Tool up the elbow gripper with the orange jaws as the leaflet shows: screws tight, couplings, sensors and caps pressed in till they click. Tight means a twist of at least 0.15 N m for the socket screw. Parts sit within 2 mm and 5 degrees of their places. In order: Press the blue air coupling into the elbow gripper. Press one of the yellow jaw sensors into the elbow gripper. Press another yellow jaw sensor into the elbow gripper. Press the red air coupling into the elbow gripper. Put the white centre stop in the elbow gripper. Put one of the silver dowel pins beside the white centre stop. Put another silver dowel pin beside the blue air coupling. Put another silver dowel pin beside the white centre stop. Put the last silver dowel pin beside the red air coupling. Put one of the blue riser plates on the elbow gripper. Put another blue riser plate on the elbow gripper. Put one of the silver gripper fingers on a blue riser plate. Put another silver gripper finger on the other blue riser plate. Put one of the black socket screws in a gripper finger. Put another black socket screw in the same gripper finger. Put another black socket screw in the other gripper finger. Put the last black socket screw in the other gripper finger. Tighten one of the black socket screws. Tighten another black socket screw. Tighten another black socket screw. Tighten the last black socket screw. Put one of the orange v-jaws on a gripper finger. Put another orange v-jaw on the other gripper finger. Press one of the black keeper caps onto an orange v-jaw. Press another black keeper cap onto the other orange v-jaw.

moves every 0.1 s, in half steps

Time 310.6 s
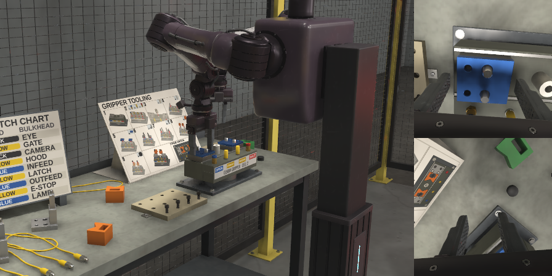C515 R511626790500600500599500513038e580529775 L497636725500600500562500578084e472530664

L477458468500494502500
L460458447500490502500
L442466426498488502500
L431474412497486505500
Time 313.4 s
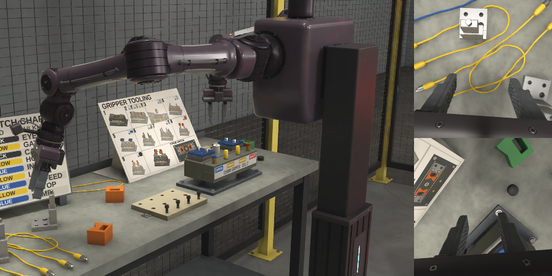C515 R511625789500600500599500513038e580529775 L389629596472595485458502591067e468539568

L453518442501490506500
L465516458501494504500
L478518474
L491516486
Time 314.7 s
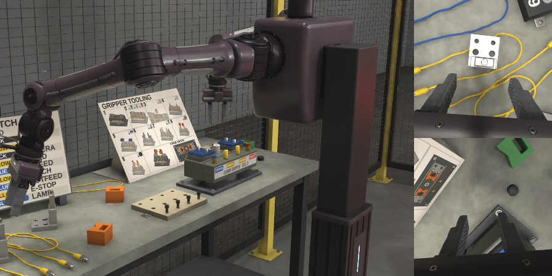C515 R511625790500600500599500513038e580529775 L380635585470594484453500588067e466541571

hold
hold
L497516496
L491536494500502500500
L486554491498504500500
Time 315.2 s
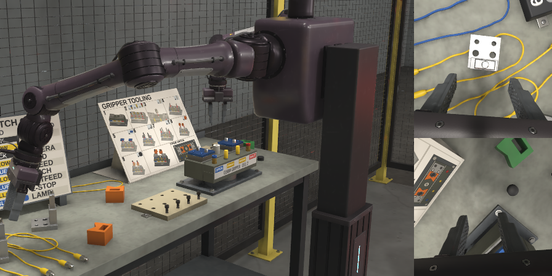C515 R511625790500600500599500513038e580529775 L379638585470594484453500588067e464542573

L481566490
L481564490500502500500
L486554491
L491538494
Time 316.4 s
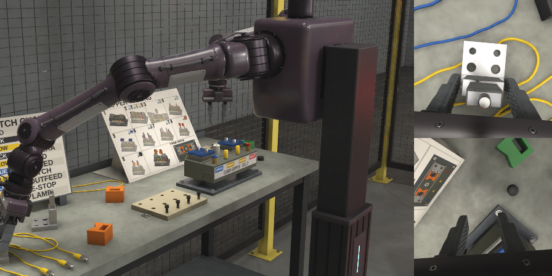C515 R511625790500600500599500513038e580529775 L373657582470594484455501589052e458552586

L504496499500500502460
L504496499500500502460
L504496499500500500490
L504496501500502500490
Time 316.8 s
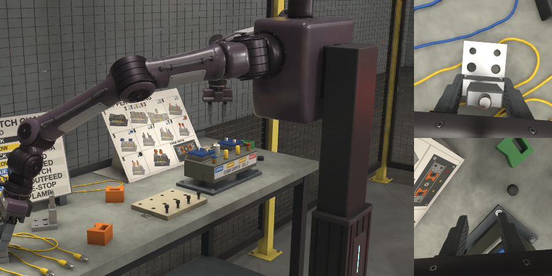C515 R511625789500600500599500513038e580529775 L373657582470594485455500589048e458552585

L504496501498500500490
hold
L504496499500500502500
hold
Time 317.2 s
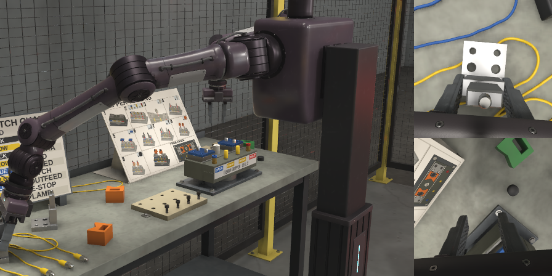C515 R511625790500600500599500513038e580529775 L373657582470594484455500589047e458552585

hold
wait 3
L502494500
hold
L502494500
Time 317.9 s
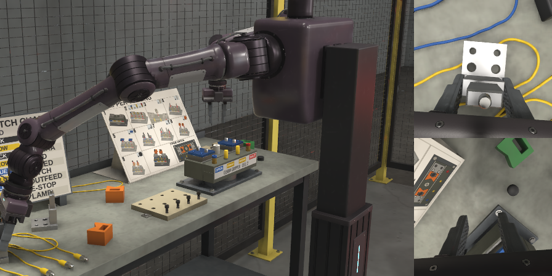C515 R511625789500600500599500513038e580529775 L373657582470594484455500589047e458552585

hold
hold
L507476503500502500500
L509452506500504498500
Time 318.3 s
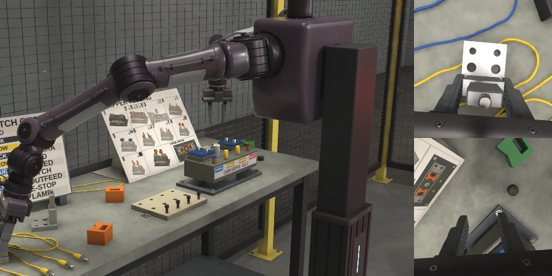C515 R511625790500600500599500513038e580529775 L373656582470594485456500590047e459550584

L520432518497510496500
L534420536497516495500
L551422557498522492500
L564430572498526490500
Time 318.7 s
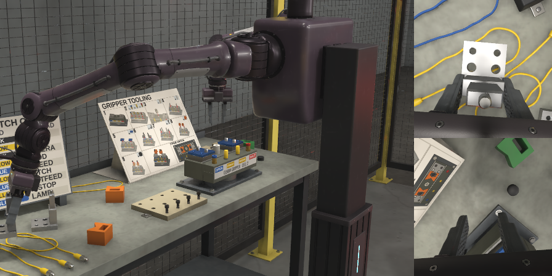C515 R511625789500600500599500513038e580529775 L379640589472595486467504594047e463542575

L573440583496530491500
L575450586496532491500
L575460586498534488500
L575466586498536488500
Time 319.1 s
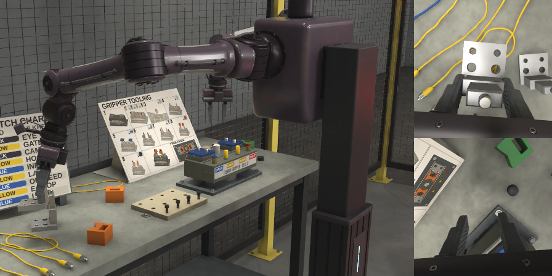C515 R511625790500600500599500513038e580529775 L395630607476597490490508599047e466540570

L576470588498538490500
L577474586498540490500
L578476588499540488500
L576478588499540488500e480484531
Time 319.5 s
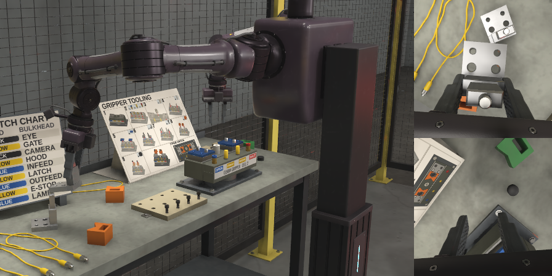C515 R511625790500600500599500513038e580529775 L409625624481598494517509598047e465538571

L578480588500542490500e479480535
L576482588500544492500
L575484586502544491500
L577484586502544491500
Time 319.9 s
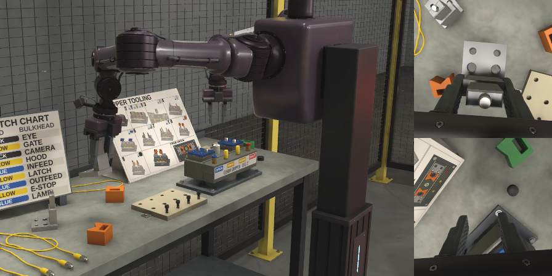C515 R511625790500600500599500513038e580530775 L427621646488599500552506585047e461535578

L577486584502544491500e476482552
L575486584505546493500e478470562
L575486584505546493500e480470561
L575486584505544495500e481480563
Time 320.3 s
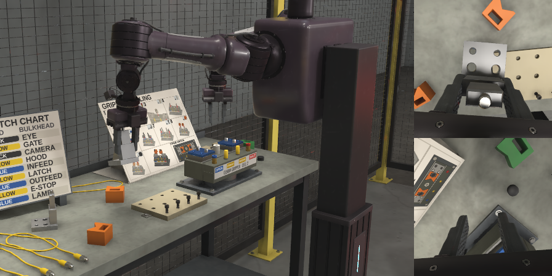C515 R511625790500600500599500513038e580530775 L443618664495600506578501563047e457530590

L575488584507544494500e483486565
L573488583507544494500e486488568
L574488582507544496500e488490572
L575486584509544496500e493492573
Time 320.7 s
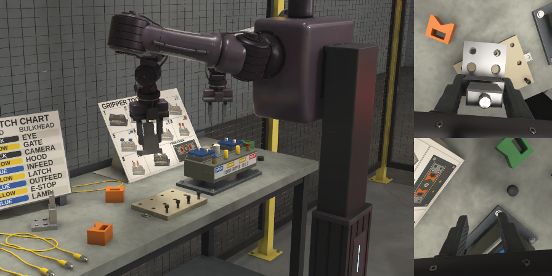C515 R511626790500600500599500513038e580529775 L459616683501599511594495532047e454527605

L575486584509544496500e495494575
L574488582510542498500e500494578
L573490585512540498500e504496579
L573490585512540498500e509500580
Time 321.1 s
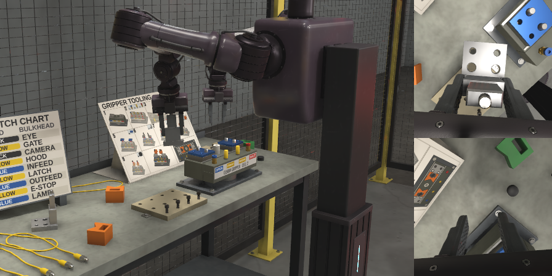C515 R511626790500600500599500513038e580529775 L476614703508598517600492500047e454526621

L575490584512540499500e516498585
L575492584513538501500
L575492584513536501500
L577494586510534500500
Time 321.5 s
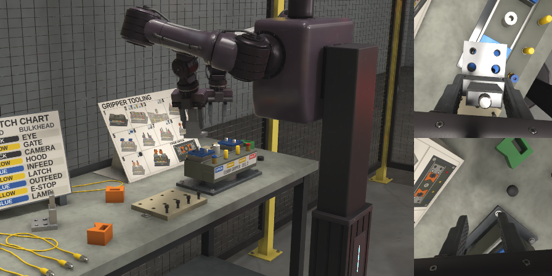C515 R511626790500600500599500513038e580530775 L490613720513597521596493473047e458525640

L577498586510532500500
L575500586513530501500
L573502583513528501500
L569508575511524502500
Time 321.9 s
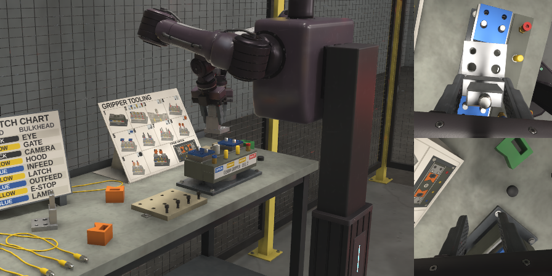C515 R511626790500600500599500513038e580530775 L509614742518595525585497447047e468527658

L558516563508518500500
L543520550506512501500
L525524530504508501500
L511524512
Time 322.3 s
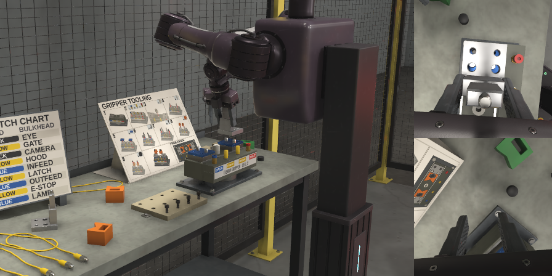C515 R512626790500600500599500513038e580529775 L520619754520594526579500438047e477531669

L504512501
L501500496502500500500
hold
L499496496
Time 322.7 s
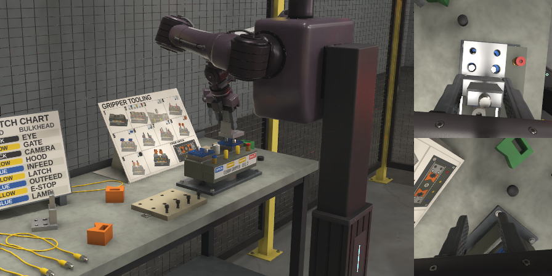C515 R511626790500600500599500513038e580529775 L520621755521594527578501438047e477532670

hold
hold
L499498496
L497500495
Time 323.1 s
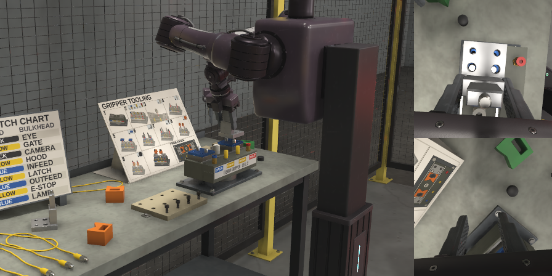C515 R511626790500600500599500513038e580530775 L520621755521594527578501438047e477532670

hold
hold
hold
L501498496
L501502496
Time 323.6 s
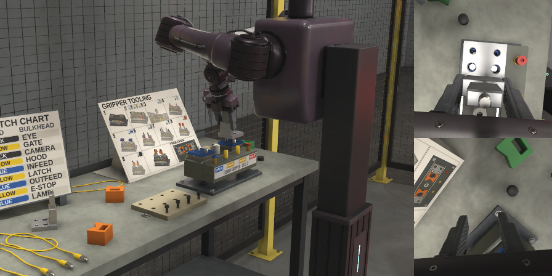C515 R511626790500600500599500513038e580530775 L520622755521594527578501438047e477533670

L501506496
L499506496
L501506496
L501506496
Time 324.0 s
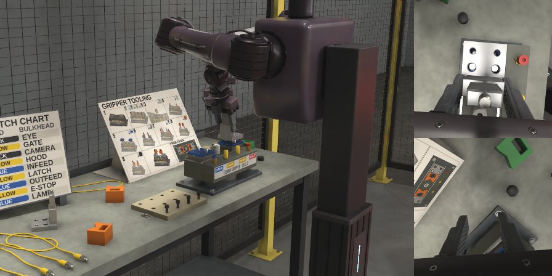C515 R511626790500600500599500513038e580530775 L520624754520594527579501438047e477534670

L501506496
L501506496
L501506496
L501506496
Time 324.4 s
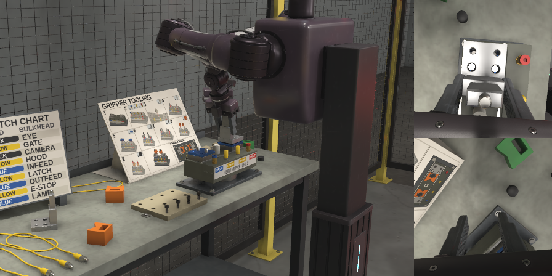C515 R511626790500600500599500513038e580530775 L520626754521594527578501438047e477535670

L499504496
L499502496
hold
hold
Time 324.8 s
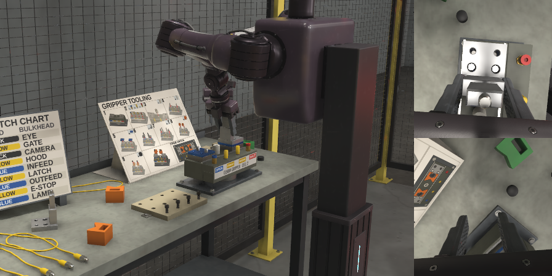C515 R511625790500600500599500513038e580529775 L520627754521594527578501438047e477536670

L499496496
hold
hold
hold
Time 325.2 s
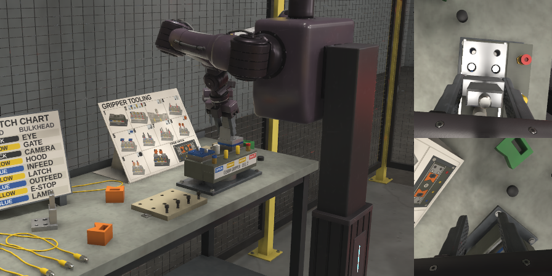C515 R511626790500600500599500513038e580530775 L520627754521594527578500438047e477535670

L502498498500500500516
hold
hold
hold
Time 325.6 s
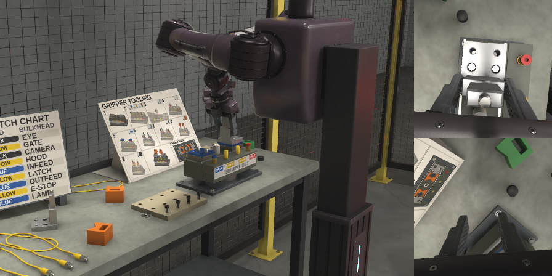C515 R511625790500600500599500513038e580530775 L520627755520594527578501438060e478535671

hold
hold
hold
L501486496
L501468496
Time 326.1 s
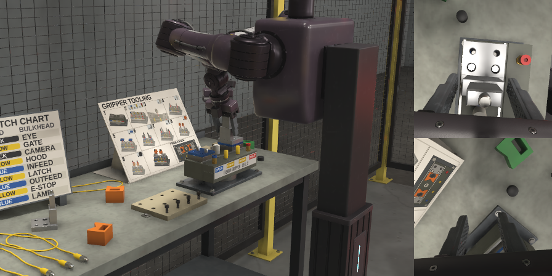C515 R511626790500600500599500513038e580530775 L520626755521594527578500438063e477535670

L501444496
L501426496500500500504
L499426494
L496438493
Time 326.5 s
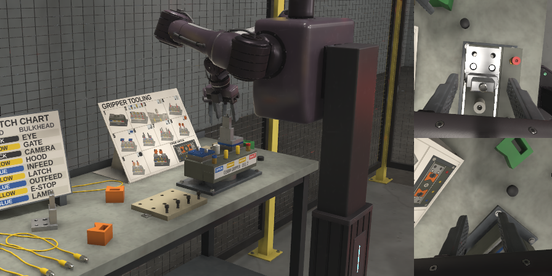C515 R511626790500600500599500513038e580530775 L520614754521594527579501438063e477527668

L484458481500496498500
L466480464498490498500
L446494446493482497500
L430502431491476496500
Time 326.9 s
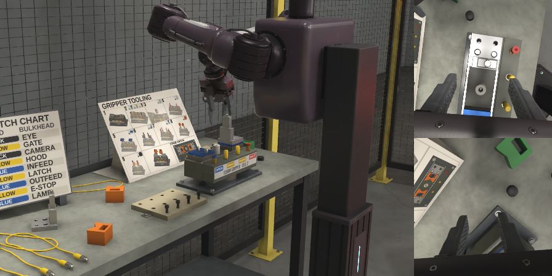C515 R511626790500600500599500513038e580530775 L513606748520594526583498445067e471524661

L422506422491470494500
L422506420491466494500
L424508422489462494500
L425508424487460495500
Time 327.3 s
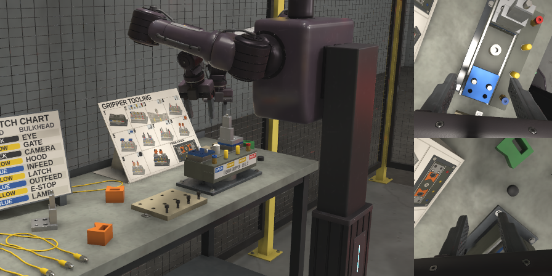C515 R511625790500600500599500513038e580530775 L495608731518595524594491468067e460526644

L425508426486458493500
L425510426486456493500
L427510425487456495500e483504438
L427508425487454497500e487502439
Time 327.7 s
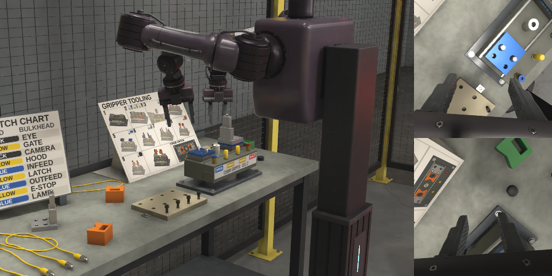C515 R511626790500600500599500513038e580530775 L478610715515597520599484502067e454528629

L428508427489452496500e490508441
L428510427489452496500e492510442
L430510427487452497500e496508450
L430510429487452497500e499508455
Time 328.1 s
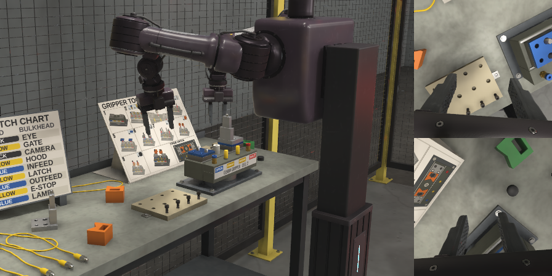C515 R511625790500600500599500513038e580529775 L462612699511598516590483540067e453530615

L428508431489450496500e501504455
L430510429489450498500e504494460
L430510429489452498500e505490466
L430510429490452500500e504500471
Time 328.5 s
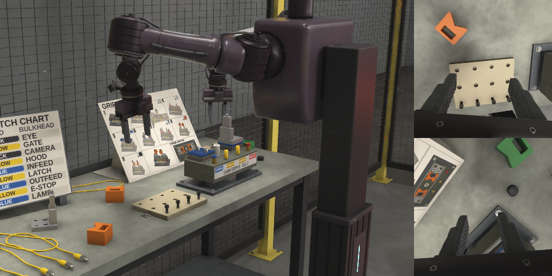C515 R511626790500600500599500513038e580530775 L446615684509599512568485572067e454529604

L428510429490450500500e503508473
L428514427492450500500e503510475
L428514429492452502500
L430514427492454502500
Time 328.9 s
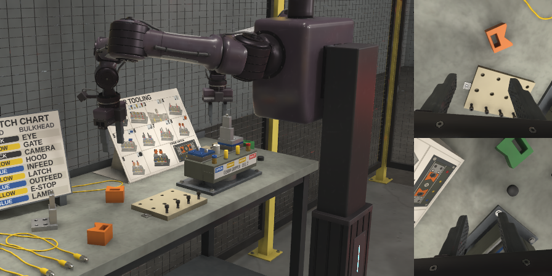C515 R511625790500600500599500513038e580529775 L431617670506599508540490591067e455531597

L430516427492456502500
L428518427492456502500
L426520428492458502500
L425522426495460503500
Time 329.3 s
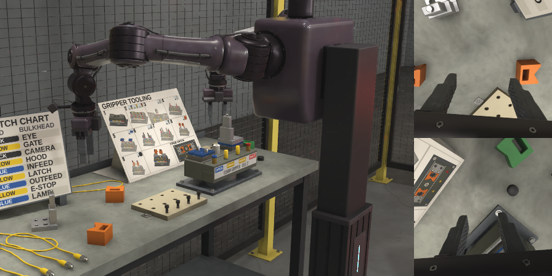C515 R511625790500600500599500513038e580529775 L414622654503600504507496600067e455534594

L430526429495464503500
L433530432495468503500e494508520
L443532444497476505500
L454530456499482504500
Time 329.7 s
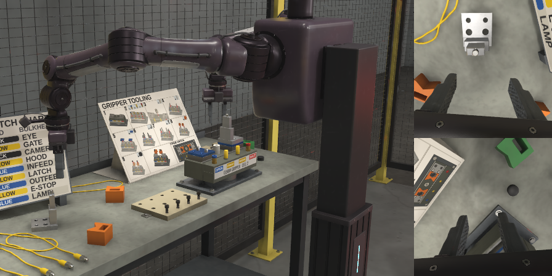C515 R511625790500600500599500513038e580530775 L397629637500600501478499598067e454536595

L473530471498488502500
L487528484498494502500
L497518495
L502506498500500500500
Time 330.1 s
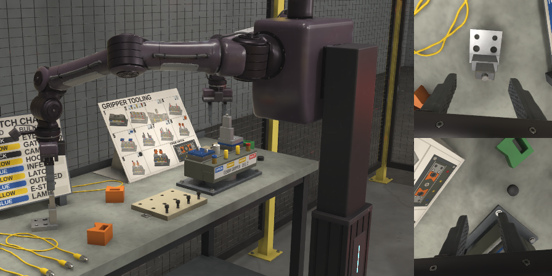C515 R511625790500600500599500513038e580530775 L392635633500600500473500596067e454540598

hold
hold
hold
hold
L507496503
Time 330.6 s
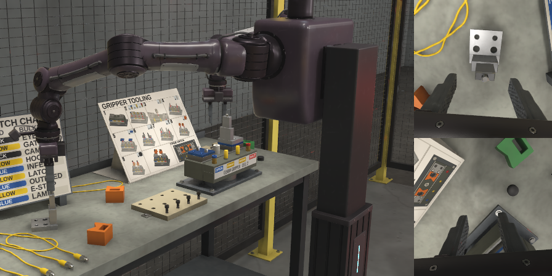C515 R511625790500600500599500513038e580530775 L392636633500600500473500596067e453540598

hold
L506496501
hold
hold
hold
